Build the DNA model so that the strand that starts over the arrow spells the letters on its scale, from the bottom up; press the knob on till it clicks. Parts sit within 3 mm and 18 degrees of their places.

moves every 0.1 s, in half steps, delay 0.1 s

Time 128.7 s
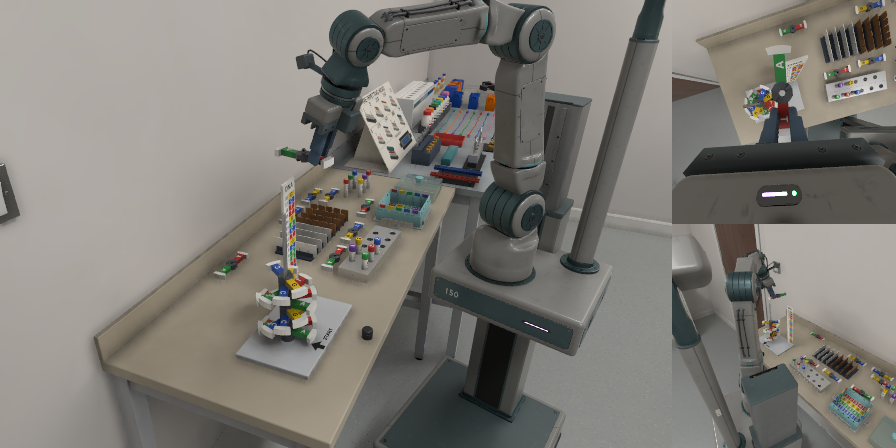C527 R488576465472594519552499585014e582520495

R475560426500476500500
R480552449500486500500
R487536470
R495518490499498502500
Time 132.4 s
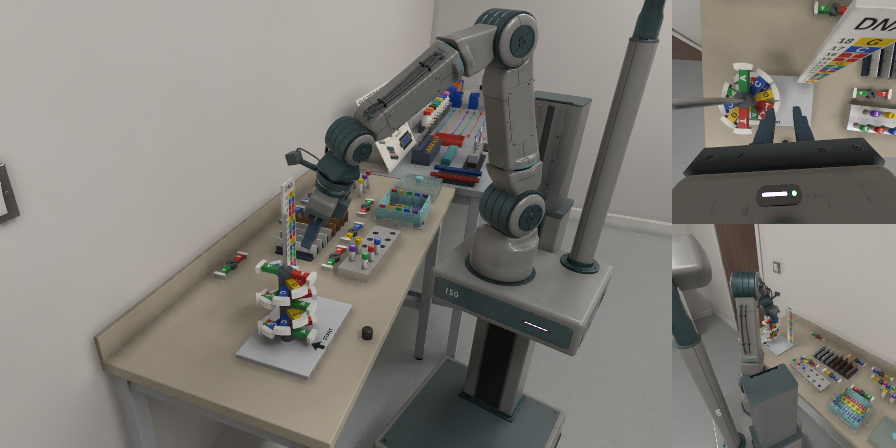C527 R485617468468594510521497598025e575521494

R514510606506464500500
R514514600506464500500
R514516596506466500500
R514516589506468500500
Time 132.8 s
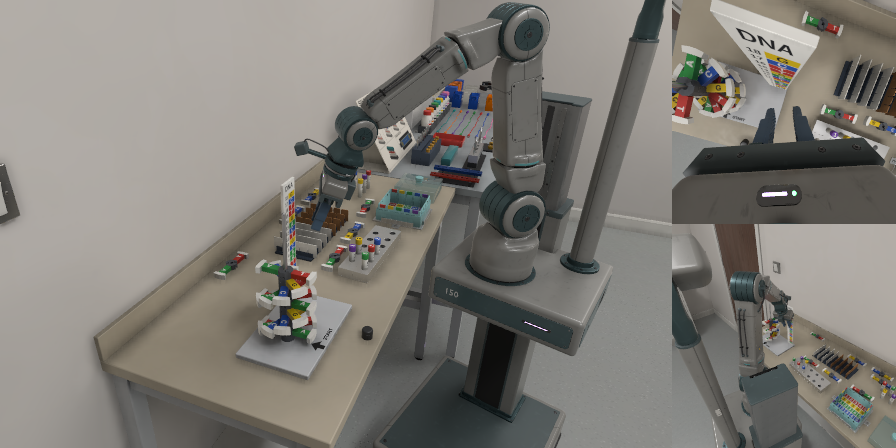C527 R488619490466594505495493600025e582519501

R516516582506468502500
R518518576506470502500
R517520574506472500500
R515520568506472502500
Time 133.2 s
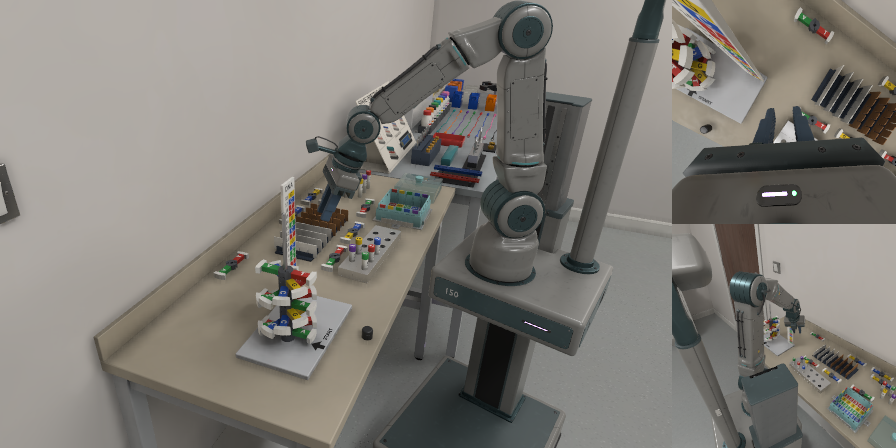C527 R492623508464593500473489596025e585518504

R517520567506472502500
R518520565504472501500
R518522563504474501500
R518524563506474502500
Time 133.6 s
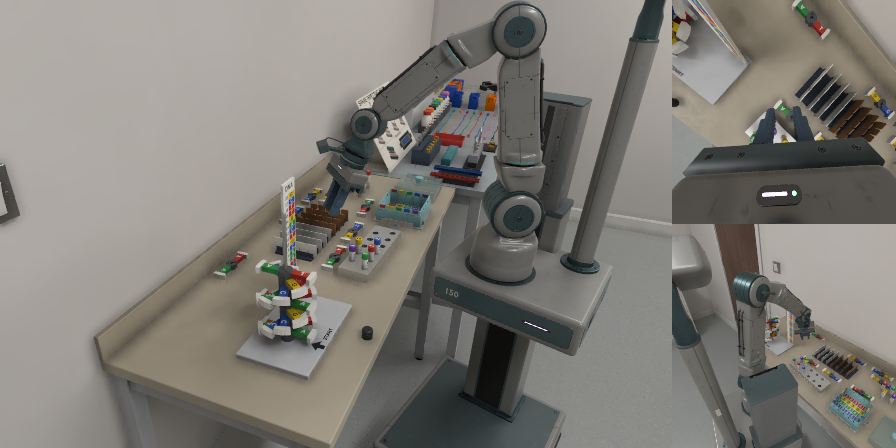C527 R495627522464593496455486588025e584519507

R520524564506474502500
R520526566503472503500
R521528568503472503500
R527530570505470504500
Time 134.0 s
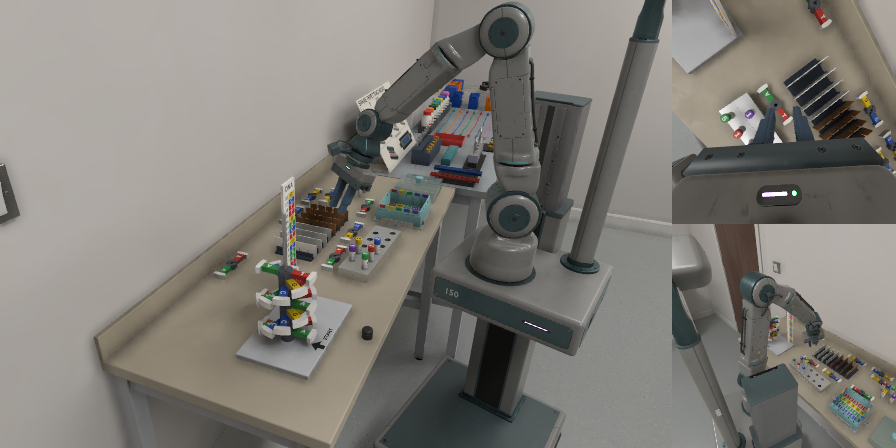C527 R499632536463593492440483578025e580520511

R530534574505468504500
R532540581505468504500
R534546586505468504500
R538550585504466506500
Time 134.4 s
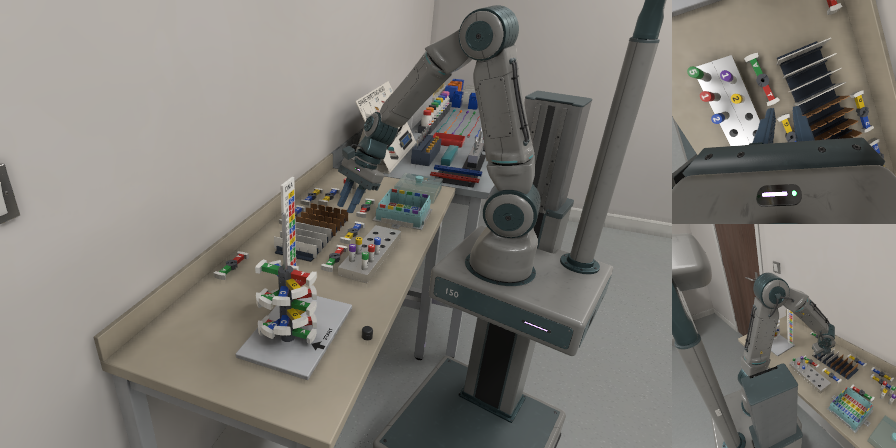C527 R505640551463592486425479562025e573522519

R539554583502468505500e468532580
R538558579503470503500
R531552564503478503500
R520540541
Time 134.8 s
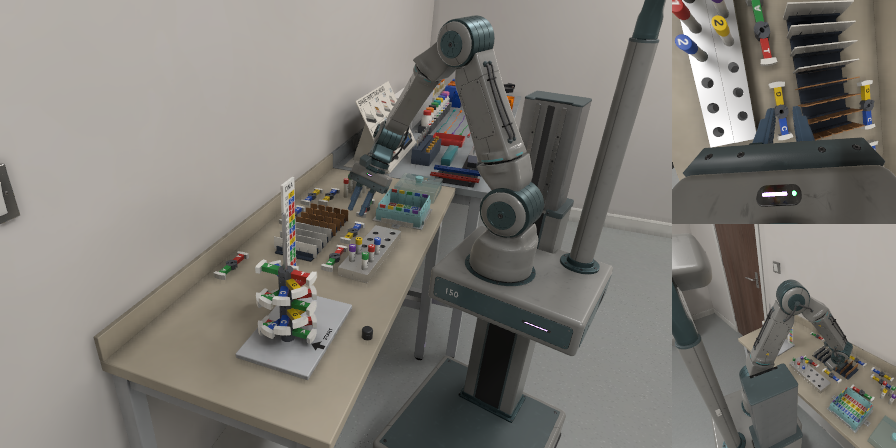C527 R514651569464591479413476543025e566529535

R510526520
R504512508
R501502503500500500500
hold
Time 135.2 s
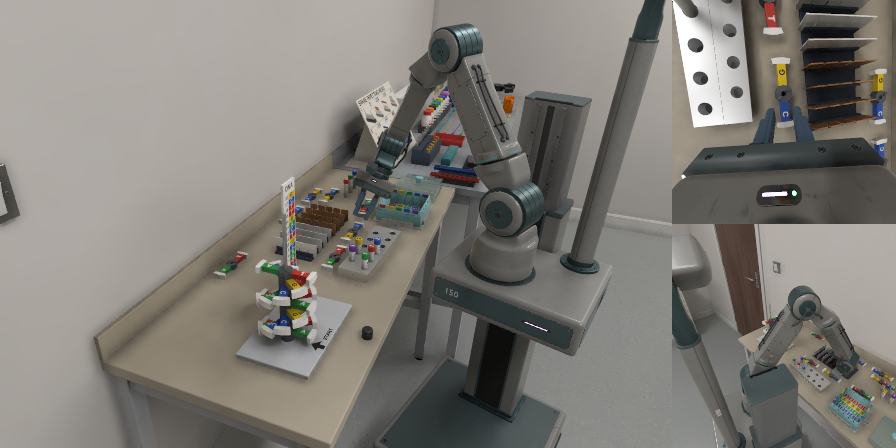C527 R516657574464591478412474539025e563533542

hold
R497510501
R494524500
R490538503
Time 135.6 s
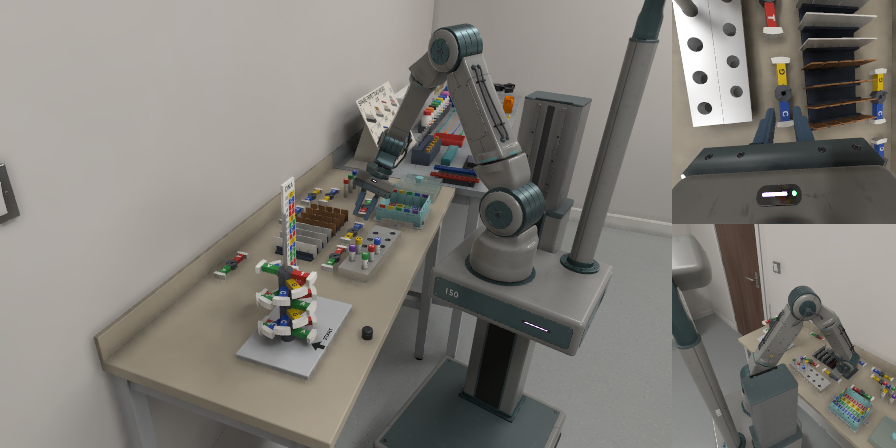C527 R516657575464591478412474539025e563533543

R490544505e486524535
R492534504e495520532
R495520502e501512522
Re503504510
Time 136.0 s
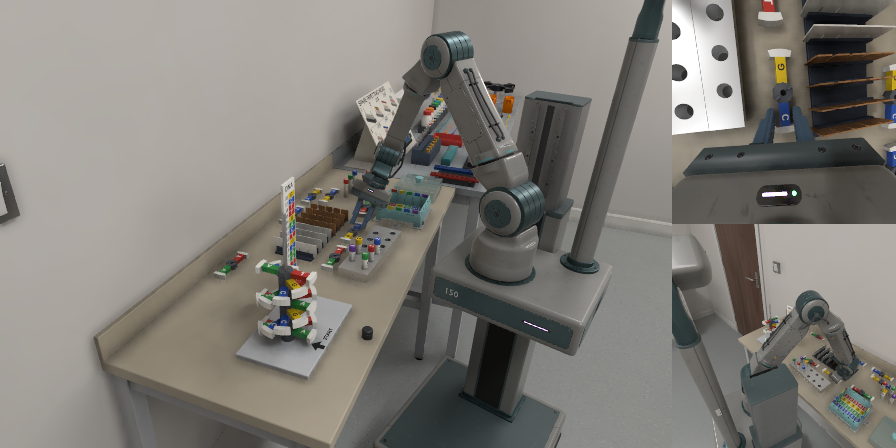C527 R514665575464591478412475539025e560537549

hold
hold
R498502499500500500475
hold
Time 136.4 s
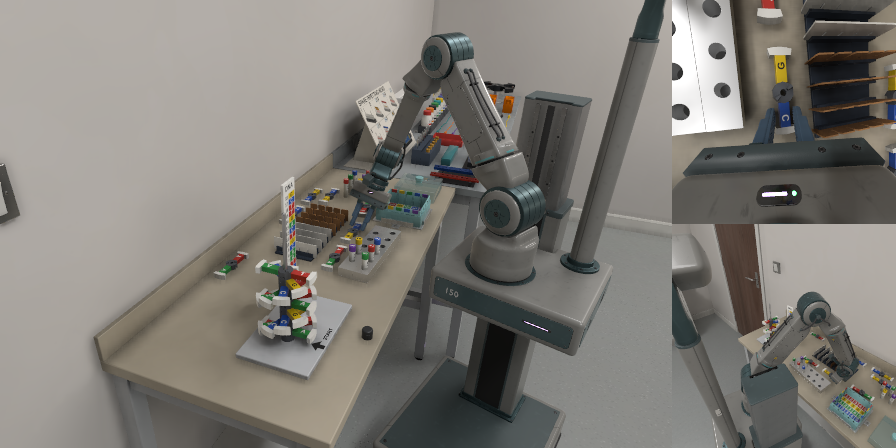C527 R514666575464591478412475539025e561538550

hold
hold
R500500500
R503486499
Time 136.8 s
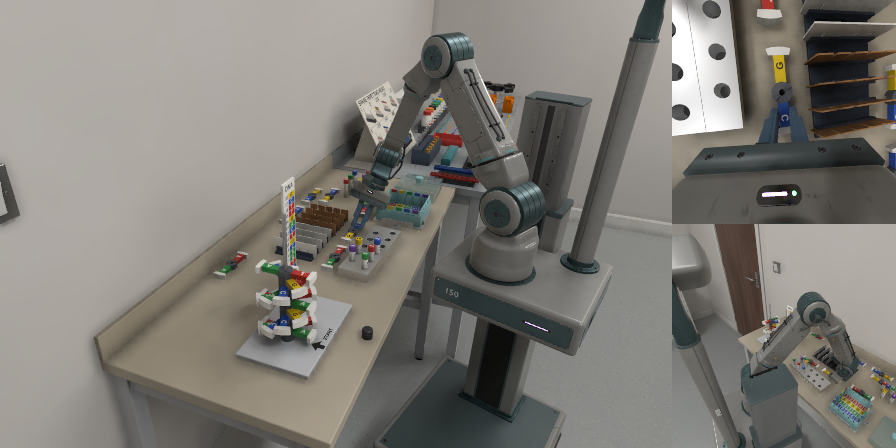C527 R514666575464591478412475539015e561538550

R506468496
R501436485501504498500
R492410474499512497500
R478400465498520495500
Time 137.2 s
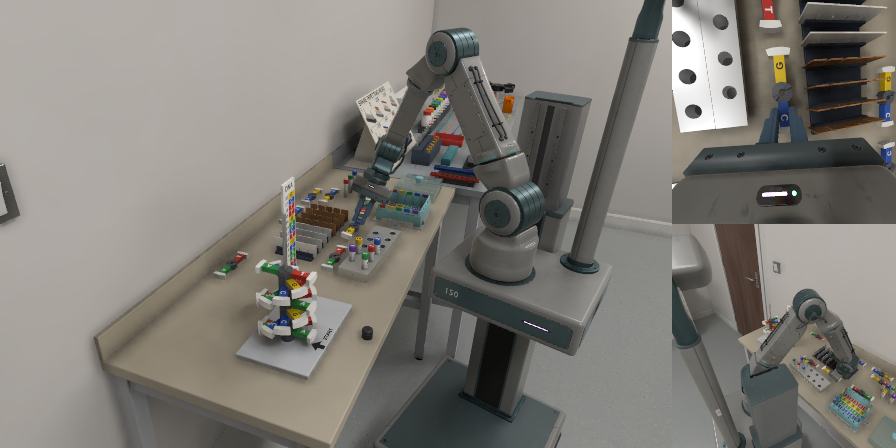C527 R515659574464591479412475540014e564534545

R467402459496524494500
R459406452494528492500
R457410447494530492500
R456414445494532494500
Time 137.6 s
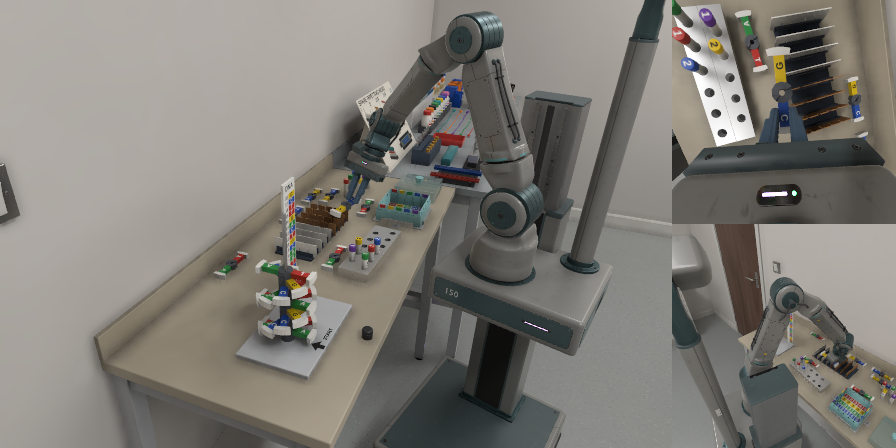C527 R508638566465592483419479555014e571524527

R454416442494532494500
R454420438492534493500
R455422434492534493500
R456426430491534495500
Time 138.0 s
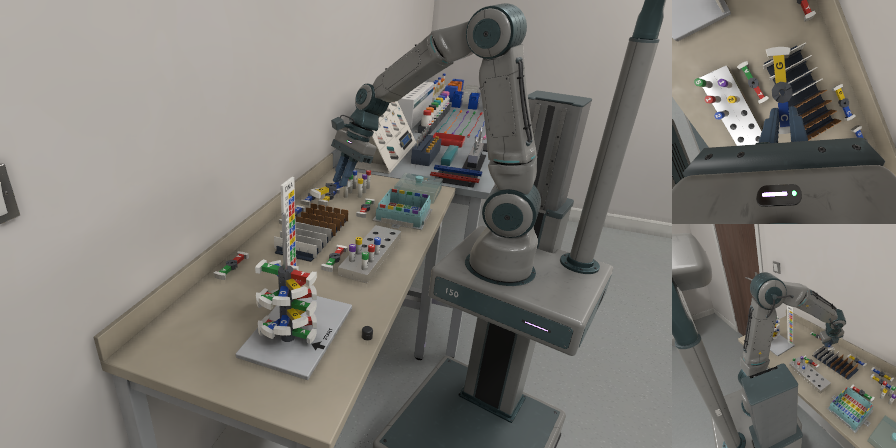C527 R499621554466593487433486573014e578520516

R456428426491534495500
R458430420491532495500
R458434418491532495500
R462438415491530497500
